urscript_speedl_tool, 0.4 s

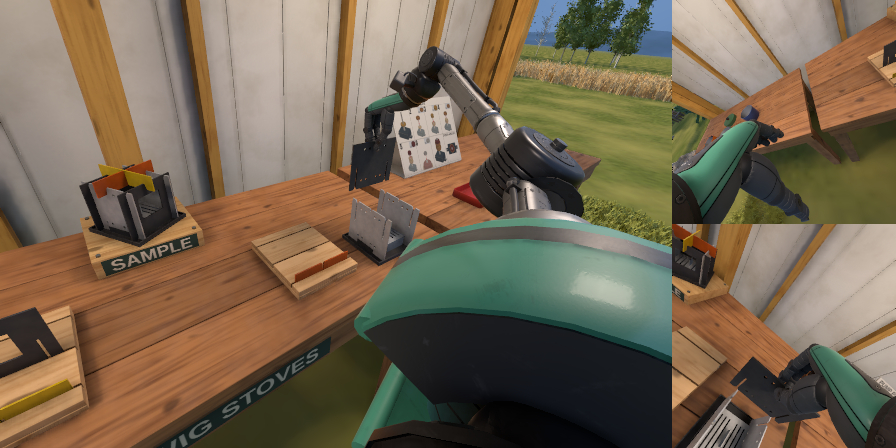R 112 241 748, -5 100 5, -70 -7 71, 0, tips 15 40 124, 20 54 126, 4 52 124, -13 50 121, -28 50 109. L -505 165 -305, 0 100 0, 86 0 -51, 96, tips 15 12 123, 21 -106 124, 4 -106 125, -13 -107 122, -28 -104 102. Base. Head -59 30. Camera 507, 4 54 84, 100 -7 0

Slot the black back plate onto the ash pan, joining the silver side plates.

speedl(in_tool([-0.022, -0.014, 0.027, -0.02, 0.00, -0.02]), a=5) # right
rq_move(255) # right
set_thumb([0.000, 0.000, 0.000]) # right
set_index([0.000, 0.000, 0.000]) # right
set_middle([0.000, 0.000, 0.000]) # right
set_ring([0.000, 0.000, 0.000]) # right
set_little([0.000, 0.000, 0.000]) # right
speedl(in_tool([0.000, 0.000, 0.000, 0.00, 0.00, 0.00]), a=5) # left
rq_move(0) # left
set_thumb([0.000, 0.000, 0.000]) # left
set_index([0.000, 0.000, 0.000]) # left
set_middle([0.000, 0.000, 0.000]) # left
set_ring([0.000, 0.000, 0.000]) # left
set_little([0.000, 0.000, 0.000]) # left
set_base([0.000, 0.000, 0.000])
set_head([0.00, 0.00])
